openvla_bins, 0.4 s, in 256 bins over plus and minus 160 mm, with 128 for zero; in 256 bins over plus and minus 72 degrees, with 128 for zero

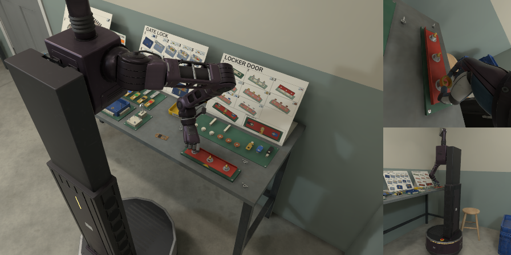R 13 93 1315, 0 73 69, 25 67 -70, 14, tips 14 21 91, 14 57 92, 5 38 52, -8 36 47, -18 35 42. Base. Camera 1803, 0 -73 -68

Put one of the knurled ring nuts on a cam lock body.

128 130 130 128 128 128 0 128 128 128 128 128 128 128 128 128 128 128 128 128 128 128 128 128 128
